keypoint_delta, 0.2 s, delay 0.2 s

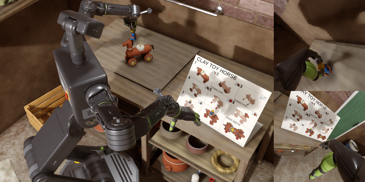R 169 1162 974, 0 100 0, 91 0 41, 96, tips 15 -12 123, 21 106 124, 4 106 125, -13 107 122, -28 104 102. L -63 1267 1885, 0 100 0, 32 0 -95, 25, tips 15 -27 124, 24 -66 125, 7 -67 125, -10 -40 66, -21 -39 60. Base. Camera 1359, -2 70 72, 100 3 0

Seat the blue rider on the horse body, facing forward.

R500500500 L500500500495500516505500484t501486496i498507498m499507498r500500497l501500497 B500500500
